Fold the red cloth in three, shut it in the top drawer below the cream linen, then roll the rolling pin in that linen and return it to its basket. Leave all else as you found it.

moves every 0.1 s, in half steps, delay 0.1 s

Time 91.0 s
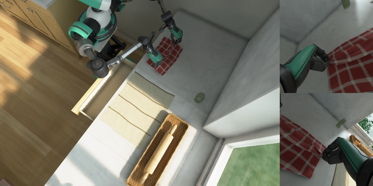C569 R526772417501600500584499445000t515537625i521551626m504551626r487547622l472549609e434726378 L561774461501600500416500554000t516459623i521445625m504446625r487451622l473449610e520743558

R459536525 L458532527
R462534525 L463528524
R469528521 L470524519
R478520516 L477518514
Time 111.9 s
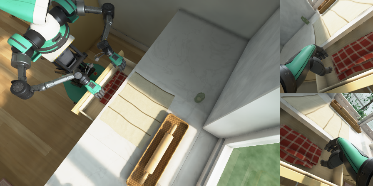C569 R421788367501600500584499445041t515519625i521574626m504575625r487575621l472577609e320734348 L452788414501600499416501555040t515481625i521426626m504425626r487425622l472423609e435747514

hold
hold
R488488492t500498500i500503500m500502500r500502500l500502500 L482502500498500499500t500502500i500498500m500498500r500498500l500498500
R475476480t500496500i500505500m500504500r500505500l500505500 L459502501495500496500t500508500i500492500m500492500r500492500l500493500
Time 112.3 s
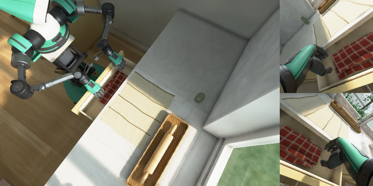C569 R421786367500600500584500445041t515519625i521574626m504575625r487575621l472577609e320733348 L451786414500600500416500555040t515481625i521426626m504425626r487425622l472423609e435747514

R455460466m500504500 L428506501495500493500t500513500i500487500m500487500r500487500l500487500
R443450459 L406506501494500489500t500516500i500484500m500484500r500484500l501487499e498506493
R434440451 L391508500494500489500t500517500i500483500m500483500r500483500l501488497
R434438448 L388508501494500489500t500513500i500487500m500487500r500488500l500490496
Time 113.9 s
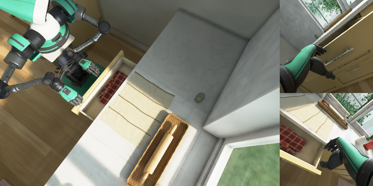C569 R393761345500600500584500445049t515515625i521579626m504579625r487580621l472582609e288729347 L398810413547583470430556545092t515506625i521399626m504400626r487399622l472401605e425764488

L520542486486502477500e481538507
L522534487487500481500e481540515
L534522479489500485500e486536522
L549512468491500486500e492528525
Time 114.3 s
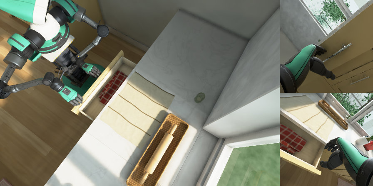C569 R393761345501600500584500446049t515515625i521579626m504579625r487580621l472582609e288729347 L403819410559571462441571539092t515506625i521399626m504400626r487399622l472401605e421771489

L573510455492500485500i501499499
L587510446491500486500i501498499
L595510440491500486500i501498499
L595508440492500488500i500498499e498488477
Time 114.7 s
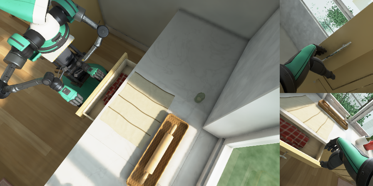C569 R393761345501600500584500446049t515515625i521579626m504579625r487580621l472582609e288729347 L415821402566561457449579534091t515506625i521401626m504400626r487399622l472401605e420775491

L591504441494500492500e500486473
L586500445495500496500m499500499e498486475
L580498448m499499499e497490476
L575498454e496490478
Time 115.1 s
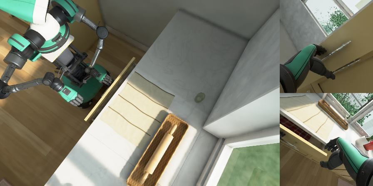C569 R393761345500600500584500446049t515515625i521579626m504579625r487580621l472582609e288729347 L433822390570554454455584530091t515506625i521400625m504400626r487399622l472401605e419773486

L564498460i499498499m500499500e494492479
L556498466e494494479
L545498470i499498500e493496481
L539500476i499497500e492498482
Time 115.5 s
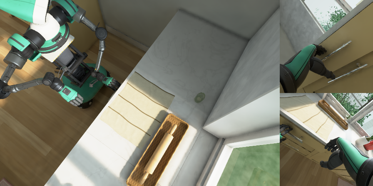C569 R393761345501600500584500446049t515515625i521579626m504579625r487580621l472582609e288729347 L446822382570554454455584530091t515506625i521400625m503400625r487399622l472401605e418771482

L530500481e492498485
L522498487e495498488
L509498492500500500500i500501500
Li502501500
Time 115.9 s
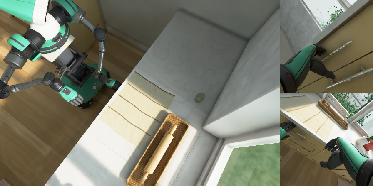C569 R393761345501600500584500446049t515515625i521579626m504579625r487580621l472582609e288729347 L452822378570554454455584529092t515506625i519399625m504399625r487399622l472401605e417771479

Li502499500
Li502498500
L505504497
Li502497500
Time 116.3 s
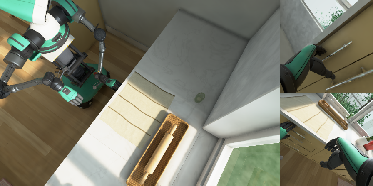C569 R393761345501600500584500446049t515515625i521579626m504579625r487580621l472582609e288729347 L452821378571553453456585529091t515506625i520401626m504400625r487399622l472401605e417771479

Li503497500m501499501
R504502495 Li503497499
hold
Li502495498
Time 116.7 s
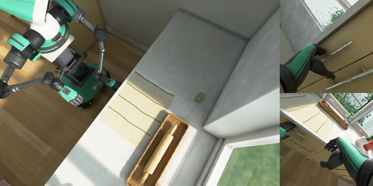C569 R393761345501600500584500446049t515515625i521579626m504579625r487580621l472582609e288729347 L452821378571553453456585528091t515506625i521401626m504400625r487399622l472401605e417771479

Li501493497m500499500
Li500492497
Li500492496
Rt500495500i500505500m500504500r500505500l500504500 L497500503t500496499i499499498m500506500r500505500l500505502
R501500498t500490500i500510500m500510500r500510500l500509499 L481496513t500491500i499506499m500511500r500510500l500510504
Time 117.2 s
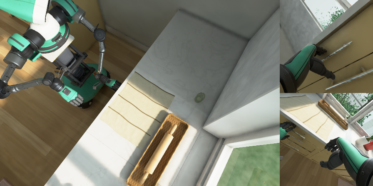C569 R393761345501600500584500446050t515515625i521579626m504579626r487580621l472582609e288729347 L452821378571553453456585529091t515506625i522400626m504400625r487400622l472401605e416771478

Rt500485500i500515500m500515500r500515500l500512497 L459484528503500505500t500490499i499509499m500512500r500511500l500511503
Rt500488500l500509497 L438462544508500509500t500489500i500511500m500512500r500511500l500506501e537478543
L441434549511500518500t500489500i500512500m500510500r500511500e549460551
L459410541517500526500t500495500i500511500m500505500r500505500l499498499e550444552
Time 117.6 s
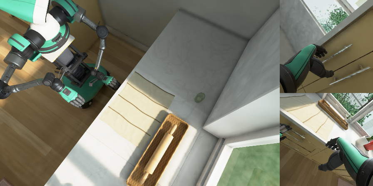C569 R394761345500600500584500446080t515500625i521594626m504594626r487595621l472595607e288729347 L443817384568558455452582532065t515493624i521411625m504416625r487414622l474417611e421769484

Rl500501500 L479398530521500531500t500497500i500505500m500503500r500505500l499497498e546434548
L492392522524500534500t500497500i500503500l499497498e538430541
R510500501 L498394527524500534500m500502500l499501498e534432540
R526500504498500499500 L507396535524500534500t500499500m500501500l499495498e529434546
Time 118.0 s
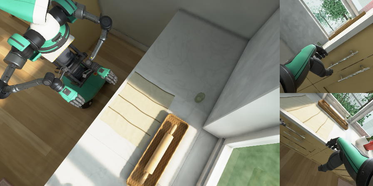C569 R394761345500600500584500446082t515498625i521595626m504595626r487596621l472596606e288729347 L439798390554577465436564542053t515488625i521420625m504420625r487420622l473417611e430757494

R552502508495500496500 L519406554522500533500t500497500i500502500m500501500l499500498e525438559
R577502512494500492500 L535418570519500530500t500499500i500501500e519442578
R596504515494502492500 L547436586517500526500l500503500e513452591
R606502515494502489500 L557448592514500523500i500499500e504460599
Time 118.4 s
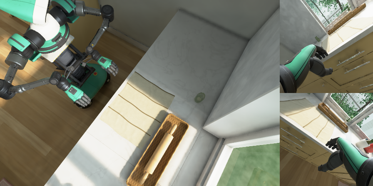C569 R405762346504600498584496446082t515498625i521595626m504595625r487596621l472596606e297728346 L443781402536591477424542550049t515485625i521421625m504421625r487420622l472417609e435745506

R607504514492500488500 L561458598514498523500e497466601
R607502514492500488500 L562460596514498520500e490468597
R606504515492500488500 L560460595514500520500e483472589
R606502515492502488500 L560460595514500520500e480476581
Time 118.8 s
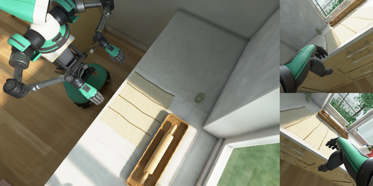C569 R427762349510599493583488446082t515498625i521595626m504595625r487596621l472596606e315727347 L454773422522597486419526553050t515486625i521420625m504421625r487420622l473418609e434737526

R607502514492502488500 L559462594513500519500e478478568
R609502515492500488500 L556464591513500519500
R604502514492500488500 L552466583511498518500
R599504512494500489500 L545472571511498515500
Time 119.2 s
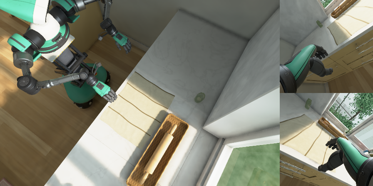C569 R449763352517598489582479446082t515498625i521595626m504595625r487596621l472596606e333727353 L465765441508600495417510555050t515486625i521420625m504421625r487420622l473418609e430733540

R589502511494502489500 L535478554508500512500
R574502509495500490500 L524484539506500508500
R557502507494500492500 L515490526
R541500504 L506494511502500501500
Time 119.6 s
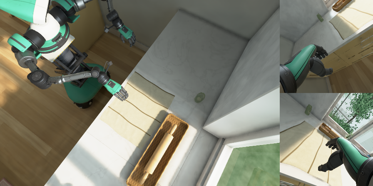C569 R466764355523596485580473447082t515498625i521595626m504595625r487596621l472596606e348729362 L471761451500600500416501555050t515486625i521420625m504421625r487420622l473418609e427732546

R526500504
hold
R503498500500500497500
hold
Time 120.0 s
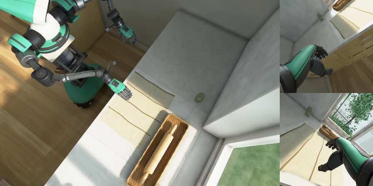C569 R470764355524596484580471447082t515498625i521595626m504595625r487596621l472596606e353729367 L472761452500600500416500555050t515486625i521420625m504421625r487420622l473418609e427731546

R498498499
hold
B502499500
B505497500
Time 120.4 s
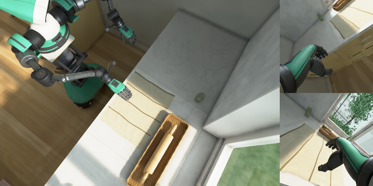C569 R470764355525596484580470447082t515498625i521595626m504595625r487596621l472596606e353729366 L472761452500600500416500555050t515486625i521420625m504421625r487420622l473418609e427731546

B509495500
B513493500
B517491500
B521489500
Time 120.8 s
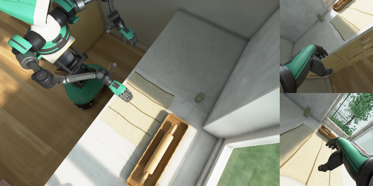C569 R472764351525595484580470447082t515498625i521595626m504595625r487596621l472596606e355729363 L474761448500600500416500555050t515486625i521420625m504421625r487420622l473418609e429731543

B524487500
B527485500
B530484499
B533482499
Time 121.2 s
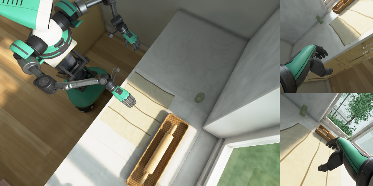C569 R478764341525596484580470447082t515498625i521595626m504595625r487596621l472596606e360729354 L479761438500600500416500555050t515486625i521420625m504421625r487420622l473418609e434731534

B536481500
B538480500
B539479499
B540478499
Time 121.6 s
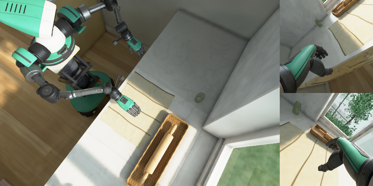C569 R485764326525596484579470447082t515498625i521595626m504595625r487596621l472596606e367729340 L487761423500600500416500555050t515486625i521420625m504421625r487420622l473418609e442731520

B542477500
B543477500
B542477500
B542478500
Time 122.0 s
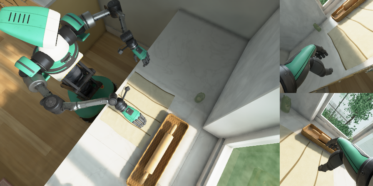C569 R494764309525596484579470447082t515498625i521595626m504595625r487596621l472596606e376729323 L496761406500600500416500555050t515486625i521420625m504421625r487420622l473418609e451731503

B542478500
B541478500
B539478499
B537479499
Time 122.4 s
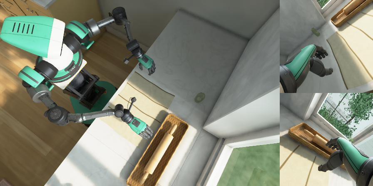C569 R503764293525596484579471447082t515498625i521595626m504595625r487596621l472596606e385729306 L505761390500600500416500555050t515486625i521420625m504421625r487420622l473418609e460731486

B536481499
B533483500
B531484500
B527485500
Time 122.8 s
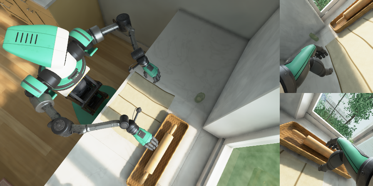C569 R511764278525596484579471447082t515498625i521595626m504595625r487596621l472596606e393729292 L513761375500600500417500555050t515486625i521420625m504421625r487420622l473418609e468731471

B524487500
B520489500
B517491500
B514492500
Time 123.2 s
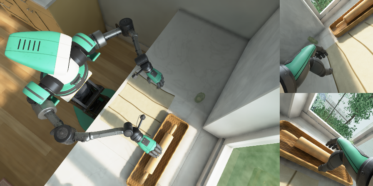C569 R515764270525596484579471447082t515498625i521595626m504595625r487596621l472596606e398729282 L517761367500600500417500555050t515486625i521420625m504421625r487420622l473418609e473731462

B510495500
B506497500
R499498502
hold
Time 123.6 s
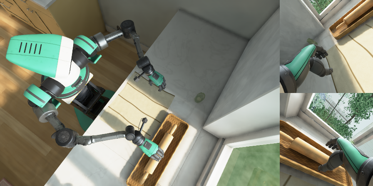C569 R518764265525596484579471447082t515498625i521595626m504595625r487596621l472596606e400729278 L520761362500600500417500555050t515486625i521420625m504421625r487420622l473418609e475731457

hold
hold
hold
R508514494
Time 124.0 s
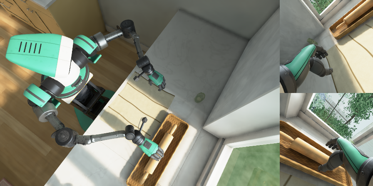C569 R518764266525596484579470447082t515498625i521595626m504595625r487596621l472596606e400729278 L520761363500600500417500555050t515486625i521420625m504421625r487420622l473418609e475731457

R519530490
R529552485
R534562482
R529566482
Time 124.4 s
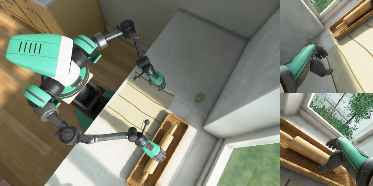C569 R522771264524596484580471447082t515498625i521595626m504595625r487596621l472596606e403732281 L520761363500600500417500555050t515486625i521420625m504421625r487420622l473418609e475731457

R522558487
R514546491
R508532494
R504516495
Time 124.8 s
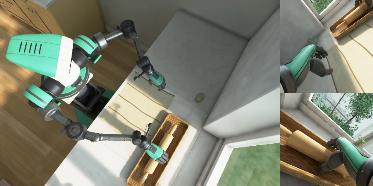C569 R526782261524596484579471447082t515498625i521595626m504595625r487596621l472596606e409738287 L520761363500600500417500555050t515486625i521420625m504421625r487420622l473418609e475731457

hold
R501506498
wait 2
Rt500505500i500496500m500495500r500494500l500497501
Rt500510500i500490500m500489500r500488500l500492503
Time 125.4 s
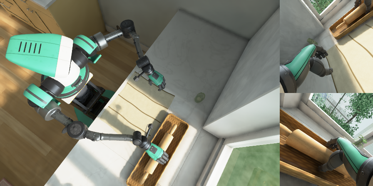C569 R526783261524596484580471447082t515498625i521595626m504595625r487596621l472596606e410739288 L520761363500600500417500555050t515486625i521420625m504421625r487420622l473418609e475731457

R501504498t500511500i500489500m500488500r500487500l500492502
Rt500511500i500490500m500488500r500487500l500489501
Rt500511500i500489500m500488500r500488500l500487500
Rt500511500i500489500m500495500r500495500l500489500
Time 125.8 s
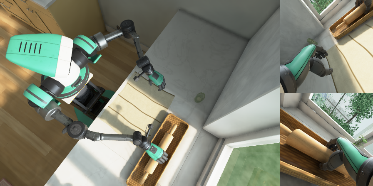C569 R526783261524596484579471447060t515508625i521583626m504582626r487581621l472586609e410739288 L520761363500600500417500555050t515486625i521420625m504421625r487420622l473418609e475732457

Rt500497500i500495500m500494500r500496500l500495500
Rt501505499i500498499m500498499r500499500l500495500
Rt501520497i500492498m500494498r501498500l500499500
Rt502535493i499485496m500493497r501497499l501498500
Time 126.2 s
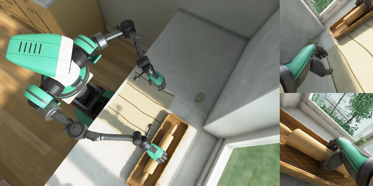C569 R526783261525596484579471447051t515509624i521575626m504574626r487575622l472575609e410739288 L520761363500600500417500555050t515486625i521420625m504421625r487420622l473418609e475731457

Rt502537492i499484496m500492498r500495499l501497500
Rt503538491i499481496m500489498r500495499
R500496500t502537491
Ri500480495
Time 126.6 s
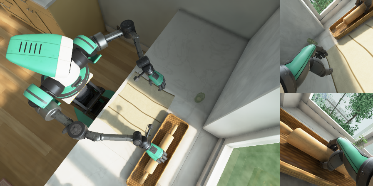C569 R526784261525596484580471447046t515513624i521574625m504574625r487575621l472575609e410739288 L520761363500600500417500555050t515486625i521420625m504421625r487420622l473418609e475731457

R499494502
hold
R500486500
R500470500t501535491i499482495
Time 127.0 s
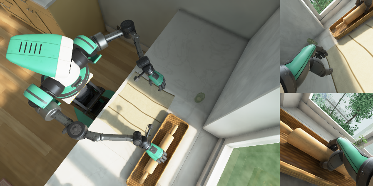C569 R526783261525596484579471447046t516512624i521573625m504573626r487575621l472575609e409739288 L520761363500600500417500555050t515486625i521420625m504421625r487420622l473418609e475731457

R497446503
R491428508t500534492i500483496
R482424511t500533493m501490497
R474434517t499533493
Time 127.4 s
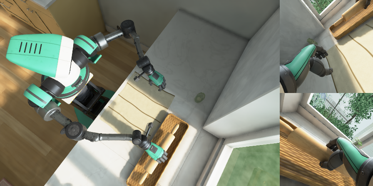C569 R526773261525595484579470447046t516512624i521573625m504573626r487575621l472574609e409735287 L520761363500600500417500555050t515486625i521420625m504421625r487420622l473418609e475731457

R470454519t499532493m501491497
R473468519t499531493i499484496
R481480513r500497500
Rm500491498
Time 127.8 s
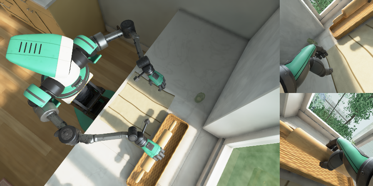C569 R521765265525595484579470447047t516512624i521573625m504573625r487575621l472574609e403730281 L520761363500600500417500555050t515486625i521420625m504421625r487420622l473418609e475731457

Rt498532493r500496499
Rt498533493i500483496
hold
hold
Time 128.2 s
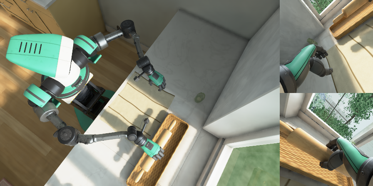C569 R520765265525596484579470447047t516512624i521573625m504573626r487575621l472574609e403730280 L520761363500600500417500555050t515486625i521420625m504421625r487420622l473418609e475731457

hold
R496494502t498532493i500484496
R496492505
hold
hold
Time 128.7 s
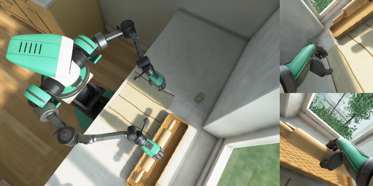C569 R520765265525596484579470447047t515512624i522573625m504573626r487575621l472574609e402729280 L520761363500600500417500555050t515486625i521420625m504421625r487420622l473418609e475731457

hold
B499501500
B496507500
B491515500
B486524500
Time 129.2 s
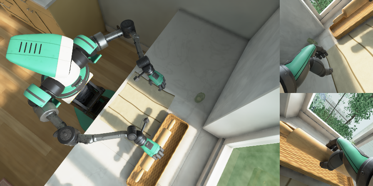C569 R520765266525596484579471447047t515512624i522573625m504573626r487575621l472574609e402729281 L520761363500600500417500555050t515486625i521420625m504421625r487420622l473418609e475731458

B481532500
B477538499
B475542499
B475543499
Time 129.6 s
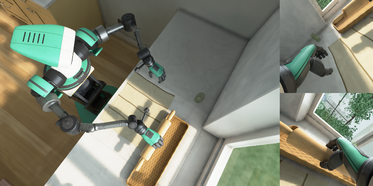C569 R521764282525596484579471447047t515512624i522573625m504573626r487575621l472574609e403729294 L521761380500600500417500555050t515486625i521420625m504421625r487420622l473418609e476731472

B475542499
B477538499
B480533500
B485526500
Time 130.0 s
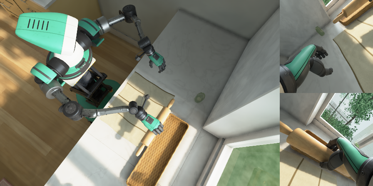C569 R521764301525596484579470447047t515512624i522573625m504573626r487575621l472574609e404729314 L522761399500600500417500555050t515486625i521420625m504421625r487420622l473418609e477731491

B490518500
hold
hold
hold
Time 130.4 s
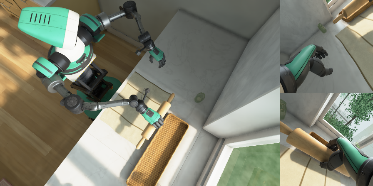C569 R522764308525595483579470447047t515512624i522573625m504573626r487575621l472574609e404729323 L522761406500600499417500555050t515486625i521420625m504421625r487420622l473418609e478731500

hold
hold
hold
hold
